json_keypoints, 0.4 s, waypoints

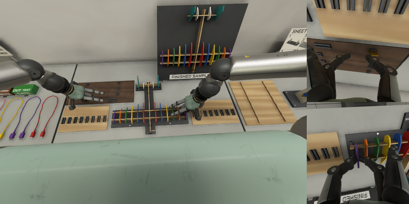R 353 -200 77, 0 14 -99, 0 99 14, 0, tips 0 -8 144, 23 83 144, 0 7 146, -23 83 143. L 472 375 63, 18 -8 -98, 2 100 -8, 37, tips 0 28 145, 23 -103 129, 0 -26 146, -23 -101 131. Base. Camera 117 -3 683, 45 -3 -89, -6 -100 0
{"right": {"points": [354.0, -216.7, 195.9, 353.5, -209.9, 75.7, 353.5, -190.1, 78.4], "thumb": [0.0, -8.4, 143.9], "index": [23.0, 83.3, 143.5], "middle": [0.0, 6.5, 146.2], "ring": [-23.0, 83.2, 142.9]}, "left": {"points": [450.2, 384.4, 180.4, 472.5, 403.2, 60.6, 471.4, 346.6, 64.9], "thumb": [0.0, 28.3, 144.7], "index": [23.0, -102.7, 129.1], "middle": [0.0, -26.2, 146.2], "ring": [-23.0, -100.8, 130.9]}, "base": [0.0, 0.0, 0.000]}

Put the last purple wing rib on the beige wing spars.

{"right": {"points": [354.8, -217.0, 195.7, 354.3, -210.0, 75.5, 354.3, -190.2, 78.3], "thumb": [0.0, 11.2, 133.3], "index": [23.0, 88.6, 139.7], "middle": [0.0, -24.4, 126.4], "ring": [-23.0, 78.0, 144.7]}, "left": {"points": [460.6, 433.1, 170.1, 485.9, 453.0, 51.0, 485.0, 396.0, 55.0], "thumb": [0.0, 28.5, 144.6], "index": [23.0, -102.2, 128.9], "middle": [0.0, -26.3, 146.0], "ring": [-23.0, -103.9, 128.4]}, "base": [0.0, -0.4, 0.000]}
